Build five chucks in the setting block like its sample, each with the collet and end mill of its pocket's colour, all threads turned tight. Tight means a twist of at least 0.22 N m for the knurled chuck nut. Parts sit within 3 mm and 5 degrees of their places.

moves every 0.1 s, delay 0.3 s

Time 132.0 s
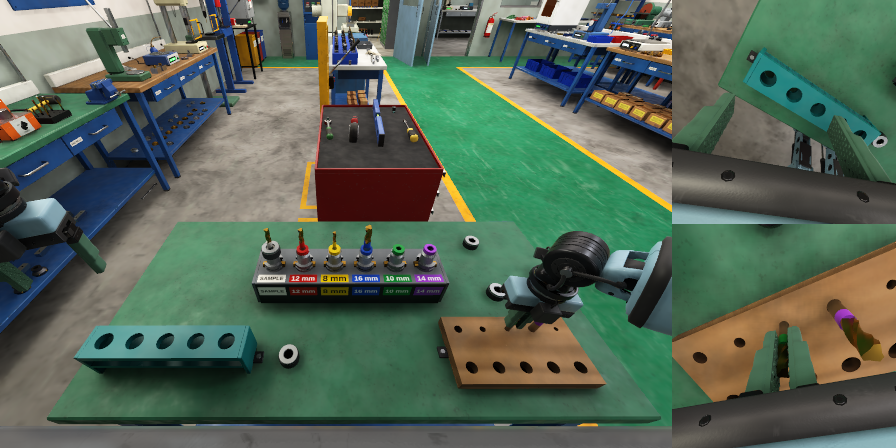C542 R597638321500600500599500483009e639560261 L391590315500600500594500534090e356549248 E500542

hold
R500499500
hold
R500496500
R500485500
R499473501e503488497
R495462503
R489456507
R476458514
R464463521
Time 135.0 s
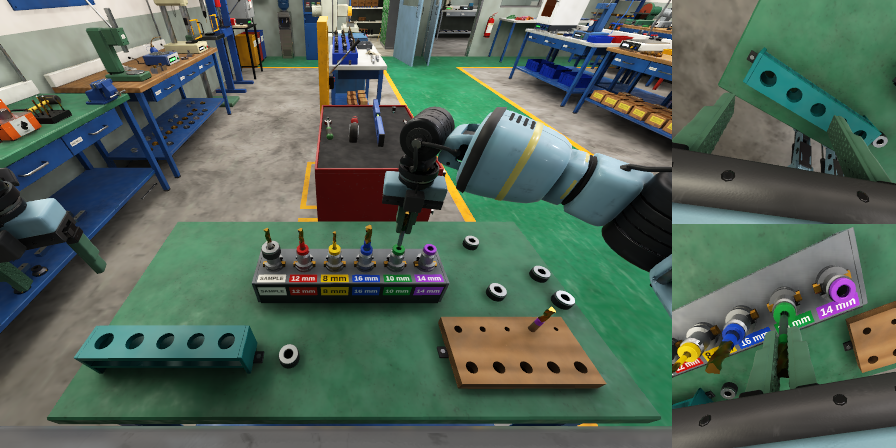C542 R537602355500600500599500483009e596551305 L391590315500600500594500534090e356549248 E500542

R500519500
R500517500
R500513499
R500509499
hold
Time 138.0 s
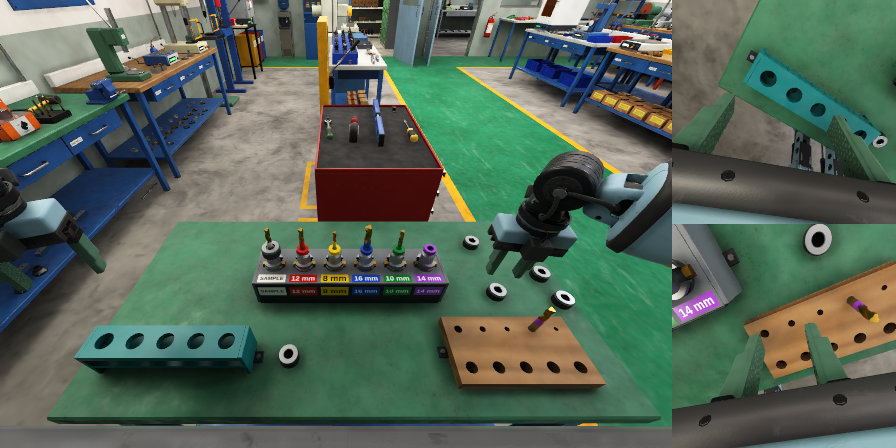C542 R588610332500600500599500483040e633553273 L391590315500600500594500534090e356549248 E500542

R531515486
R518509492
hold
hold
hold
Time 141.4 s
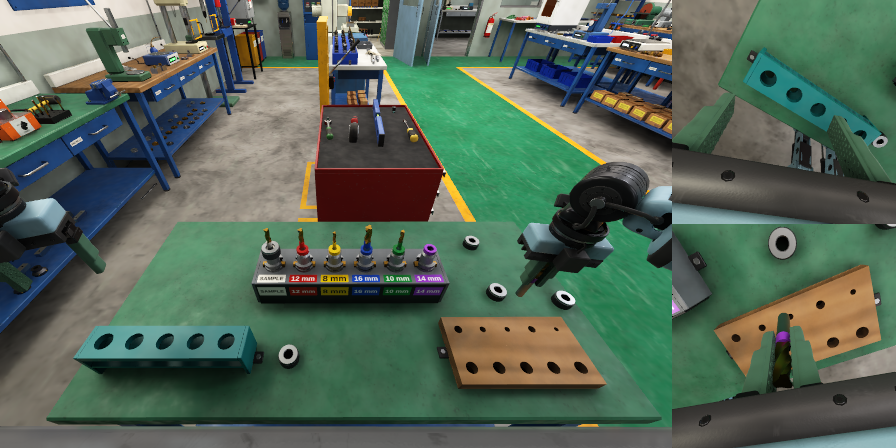C542 R592608332500600500599500483013e636553269 L391590315500600500594500534090e356549248 E500542

R452488531
R454491530
R457493527
R468496520
R479498513
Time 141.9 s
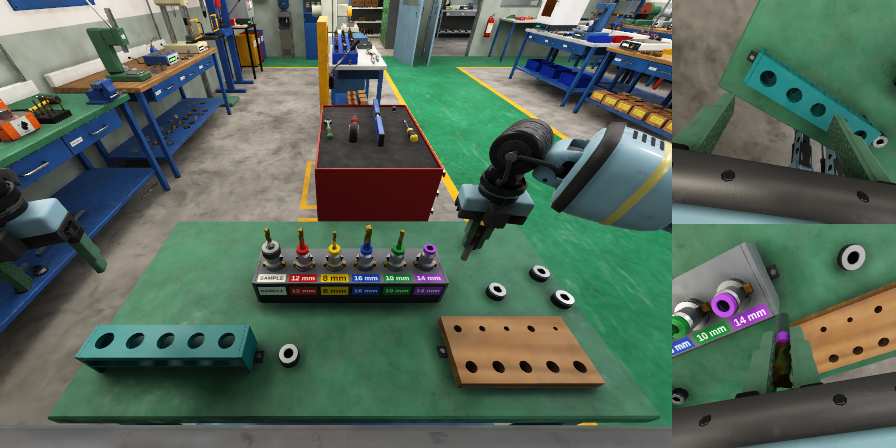C542 R566601349500600499598500483013e617551292 L391590316500600500594500534090e356549248 E500542

R490499507
hold
hold
hold
hold
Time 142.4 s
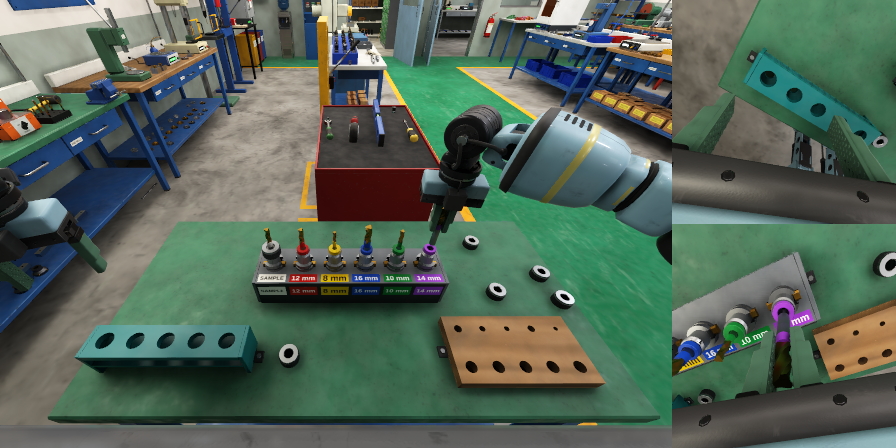C542 R556600356500600500598500483013e608551299 L391590316500600500594500534090e356549248 E500542

R500504499
R500508499
R500510499
R500510500
R500514500
R499518500
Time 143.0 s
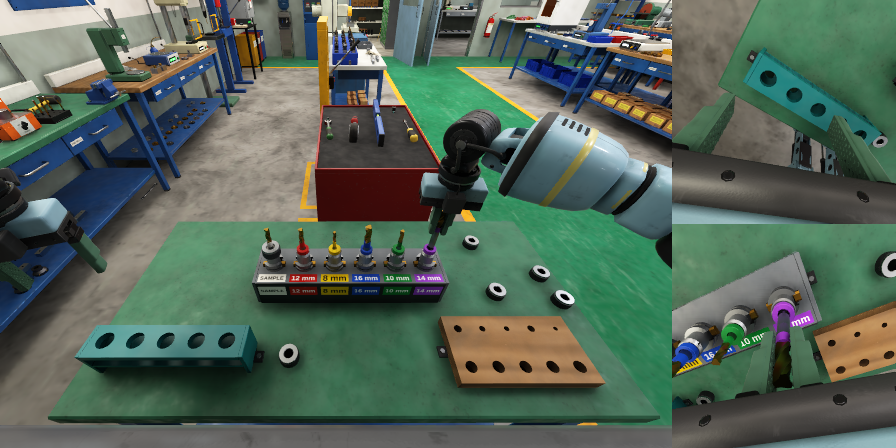C542 R556602356500600500598500483013e608552299 L391590316500600500594500534090e356549248 E500542

R500519500e501505500
R500517500
R500512499
R500508499
hold
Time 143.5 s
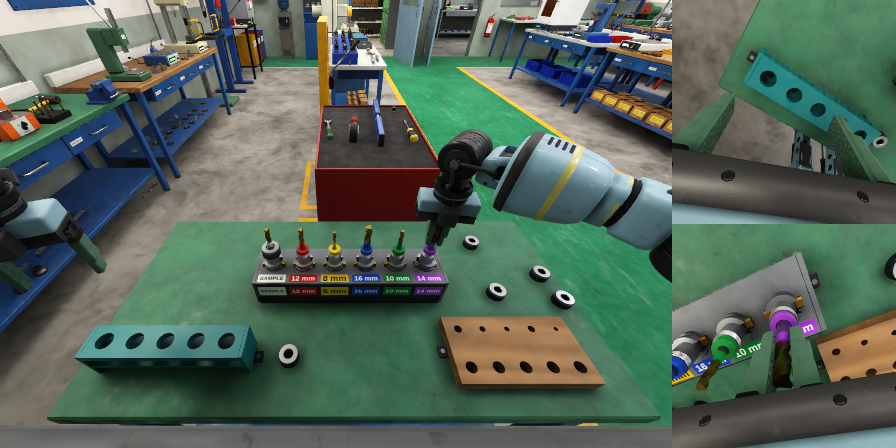C542 R556611355500600500598500483013e608555299 L391590315500600500594500534090e356549248 E500542

hold
hold
R500501500500500500517
hold
hold
hold
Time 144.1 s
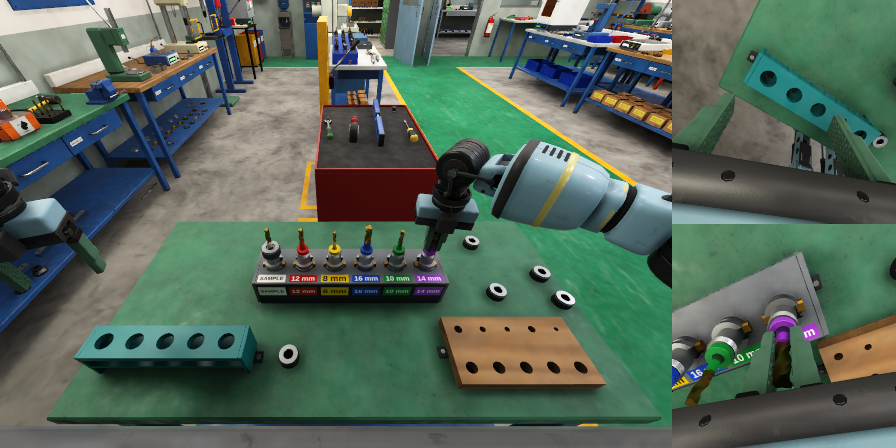C542 R556614355500600500598500483013e608556299 L391590315500600500594500534090e356549248 E500542

R500499500
R500498500
R500490500
R500478500
R499467500
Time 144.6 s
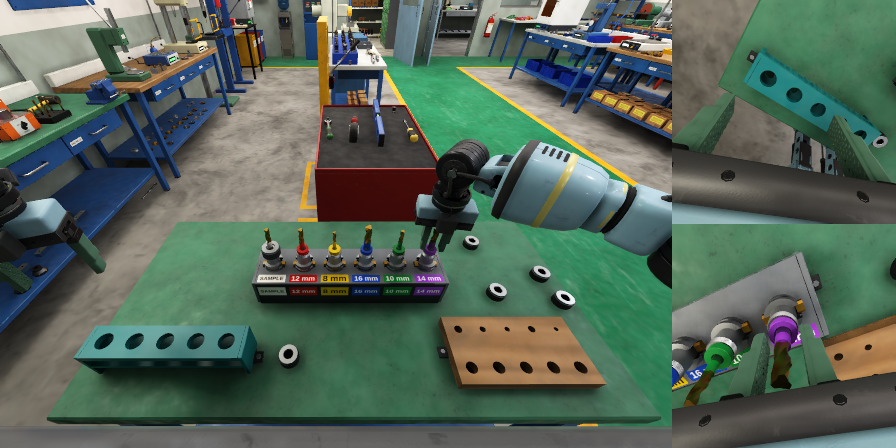C542 R556614355500600500598500483030e608556299 L391590315500600500594500534090e356549248 E500542

R498460499
R492465495500499500500
R484479490500497500500
R473496483499496500535
R462509477499494500500
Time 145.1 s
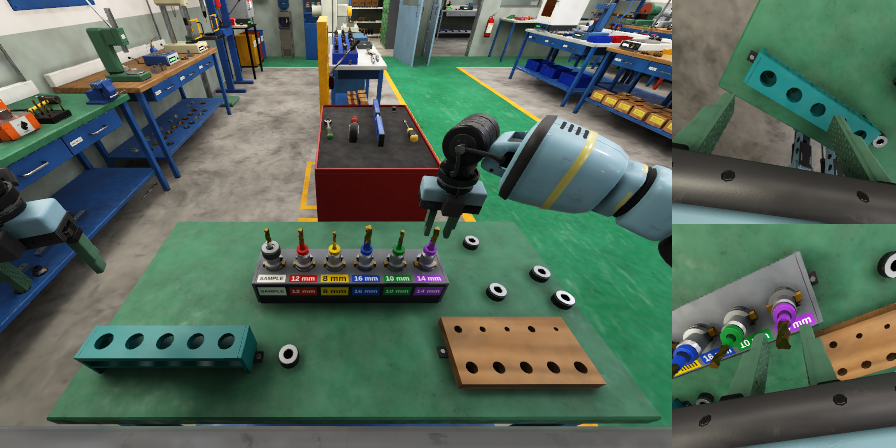C542 R555601355500600500598500483030e608550299 L391590315500600500594500534090e356549248 E500542

R455520473500493500500
R453526472500492500500
R453530471500492500500
R454531471500492501500
R454532471499492501500
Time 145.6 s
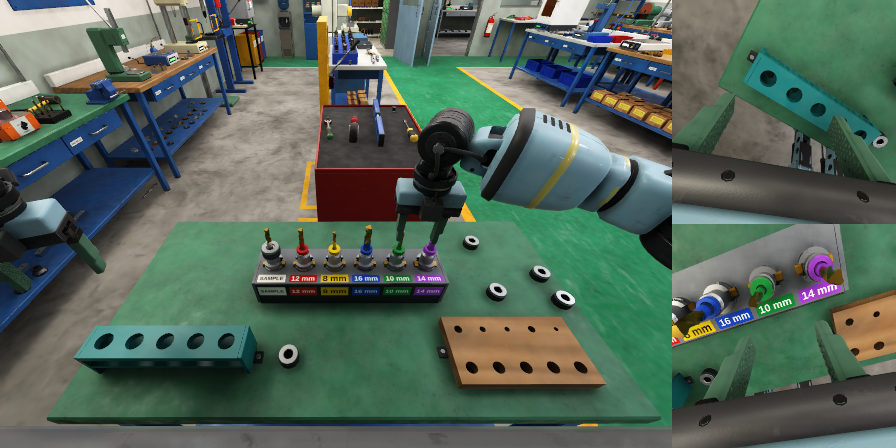C542 R539600345500600500600500492065e603551302 L391590315500600500594500534090e356549248 E500542

R454533472500492500500e467515510
R454533473500492500500
R455533473500492501500
R455532472500492501500
R455532472500492500500
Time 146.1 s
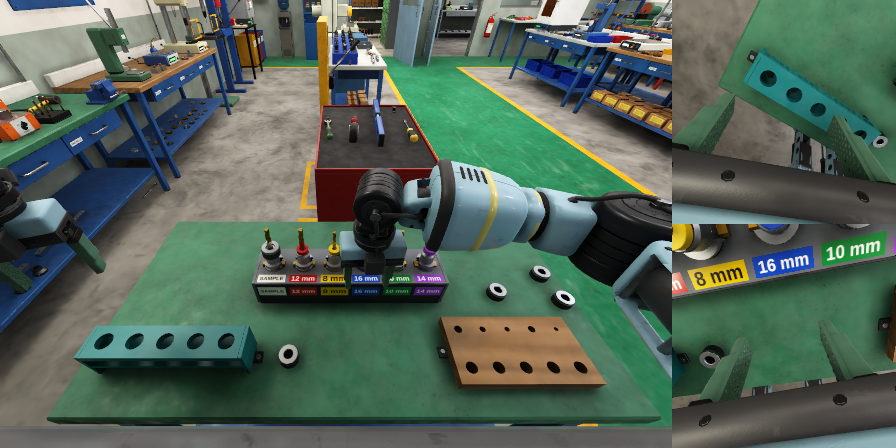C542 R513617330501600500600499507065e587559308 L391590315500600500594500534090e356549248 E500542

R455530473500492500500
R456527474500492500500
R463521477500494501500
R473513483500497501500
R485506491
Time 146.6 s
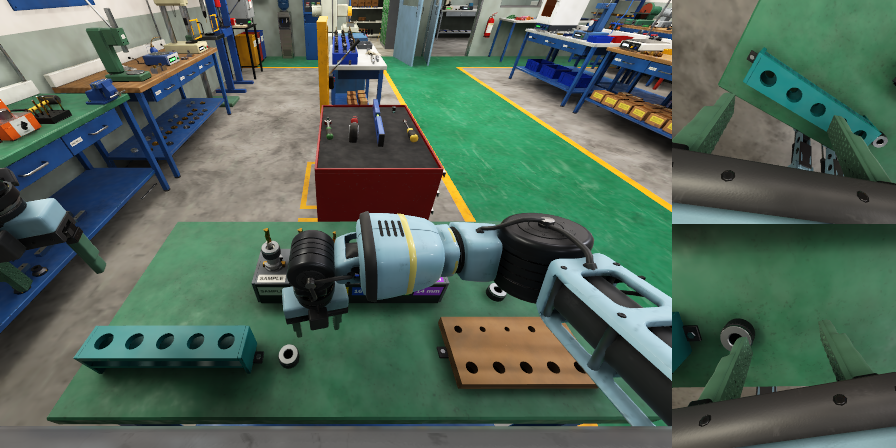C542 R488635315501600500598500522065e565570309 L391590315500600500594500534090e356549248 E500542

R494502497
hold
R500500500
hold
R499504502
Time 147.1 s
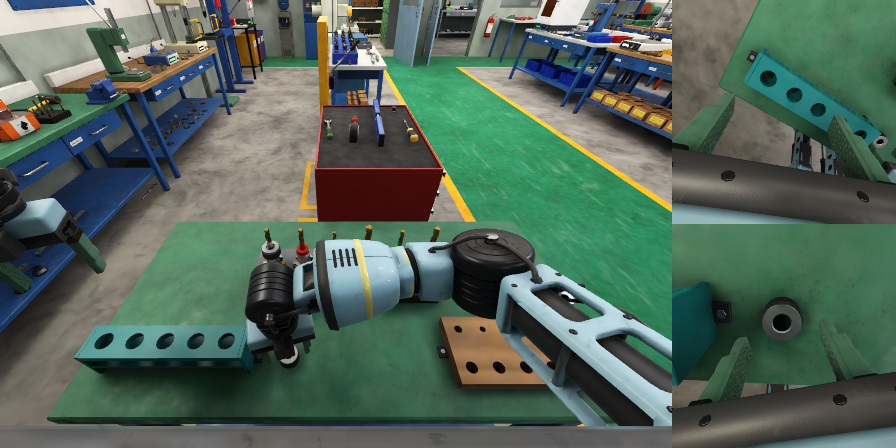C542 R476641307500600500596500528065e552575307 L391590315500600500594500534090e356549248 E500542

R499513505
R499518506
R499517503
R499512501501499500468
hold
R500501500500500500500
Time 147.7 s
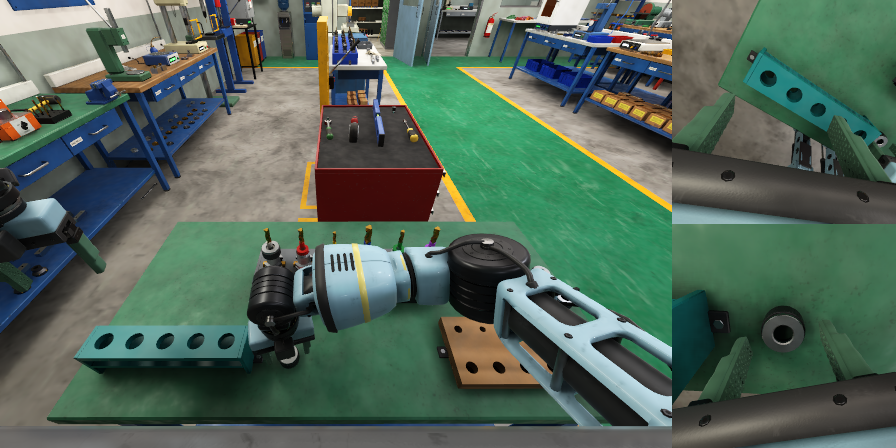C542 R475646308500600500596500527065e551577307 L391590315500600500594500534090e356549248 E500542

hold
hold
hold
hold
hold
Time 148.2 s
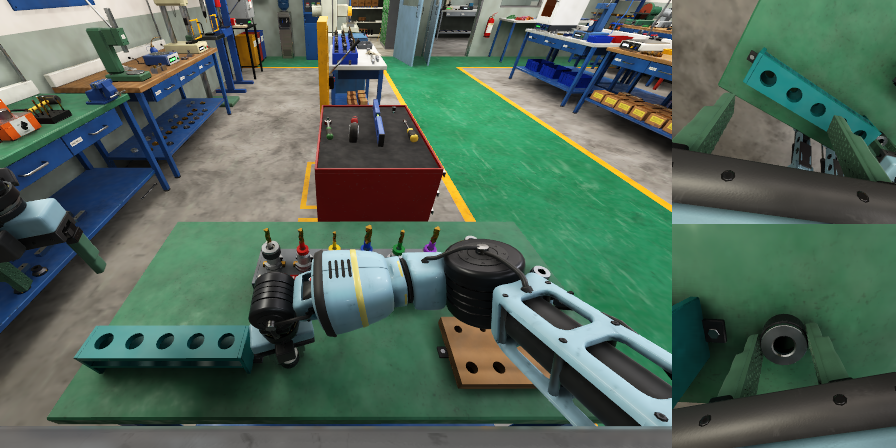C542 R475649309500600500596500528042e551578306 L391590315500600500594500534090e356549248 E500542

R500499500
R500498500
R500490501
R501478502500499500500
R501464508500497500500
R502452517500496500500
R503446525500495499500
R503445530500494499500
R503447535500494500500
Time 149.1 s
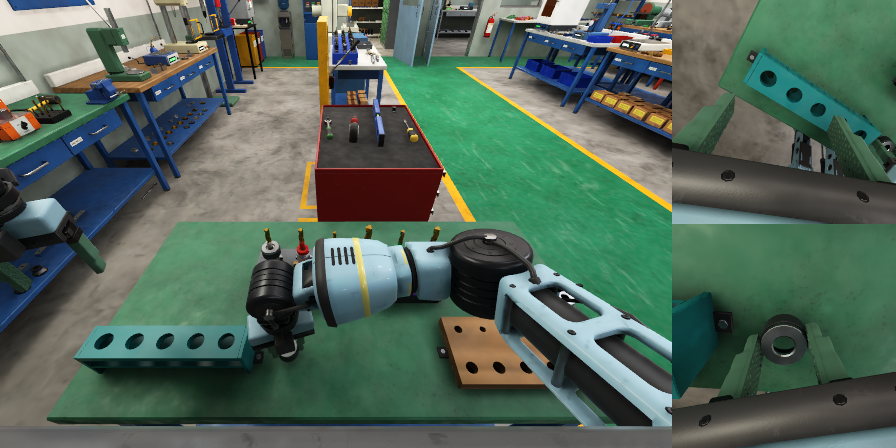C542 R475640310500600500595500530042e552573308 L391590315500600500594500534090e356549248 E500542

R504449539500494500500
R505452542501494500500
R505456545501494500500
R505463546501494499500
R505473546501495499500
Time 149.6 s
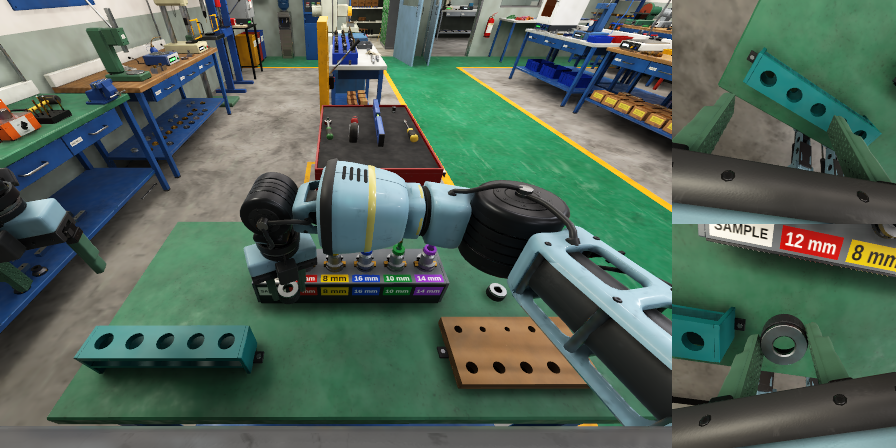C542 R477611327500600500592500540042e553556311 L391590315500600500594500534090e356549248 E500542

R504487538501496500500
R503501528
R502507517501499500500
R501505507
hold
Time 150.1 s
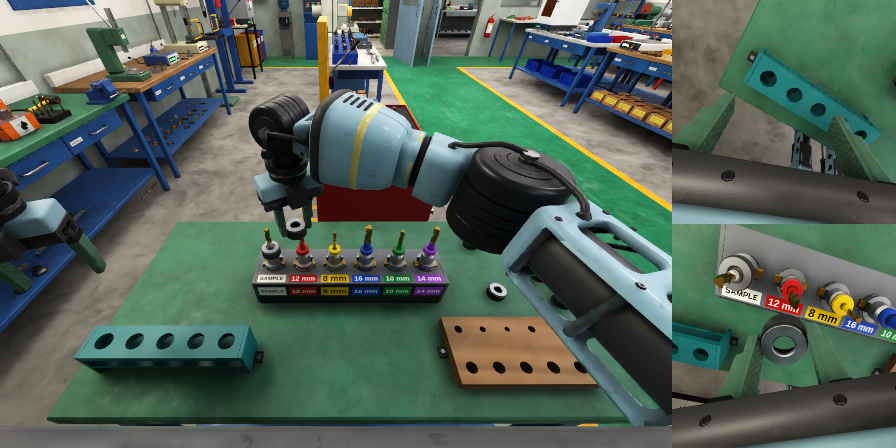C542 R480594350500600500587500549042e545545310 L391590315500600500594500534090e356549248 E500542

hold
hold
R500505500499488500500
R501511501499477499500
R501514501500483499500
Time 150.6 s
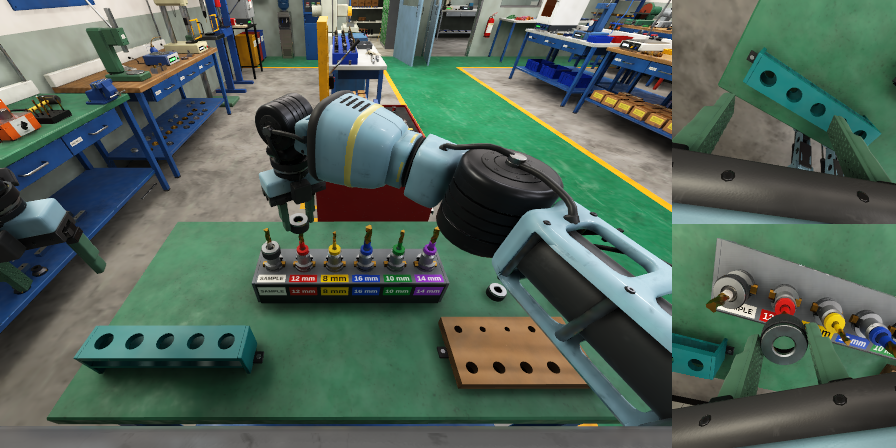C542 R480596355500600500587500550042e543546310 L391590315500600500594500534090e356549248 E500542

R500514500
R500513499
R500513499500500500500
R500516500
R500520500
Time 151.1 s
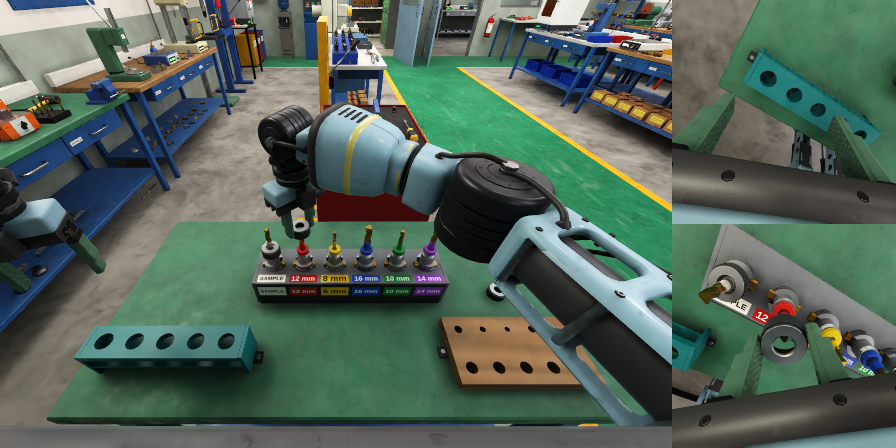C542 R481602355501600500573500568042e543550310 L391590315500600500594500534090e356549248 E500542

R500523500
R500521500
R500513500
hold
hold
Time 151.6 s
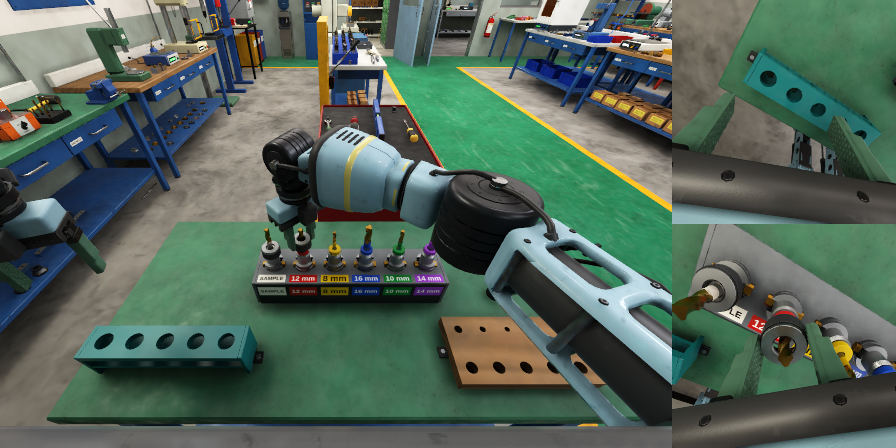C542 R481611355501600500573500568042e543554309 L391590315500600500594500534090e356549248 E500542

hold
R500502501
R500504501500500501500
R499505501
R500505501500504500500
R500504500500524500500
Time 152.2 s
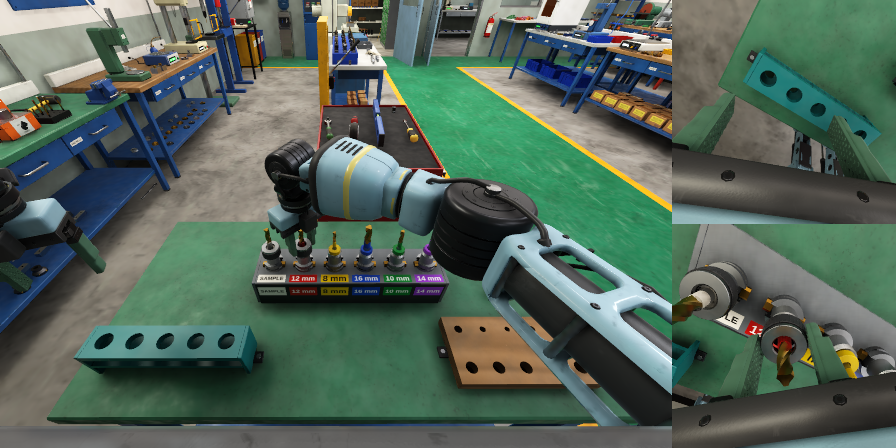C542 R481615355501600500574500568042e542556309 L391590315500600500594500534090e356549248 E500542

R500501499500546501500
R500501499500556501500
R500501499499558501500
R500501499499558501500
R500501499499558501500
